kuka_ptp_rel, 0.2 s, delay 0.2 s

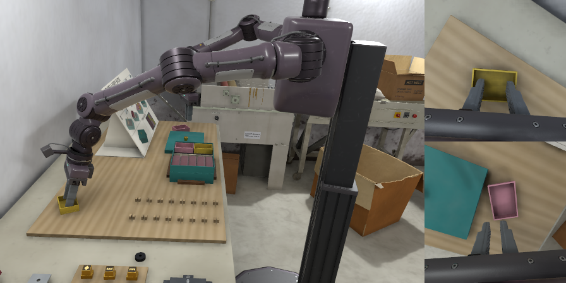R joints 99 45 -126 79 -62 11 -94, 539 -328 85, -1 0 -100, 64 -77 -1, 15. L joints 84 27 -126 42 -51 8 -22, 668 388 36, 22 20 -96, 68 -74 0, 35. Torso joints 835. Base. Camera 85 1108 592, 21 -90 -38, -97 -25 6

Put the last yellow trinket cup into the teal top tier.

R: PTP_REL {A1 -2.65, A2 -0.02, A3 3.66, A4 -2.14, A5 -1.74, A6 -1.58, A7 -2.01}
L: PTP_REL {A1 -0.13, A2 -0.10, A3 -0.02, A4 -0.20, A5 0.08, A6 0.06, A7 -0.02}
L: GRIP(48.9)
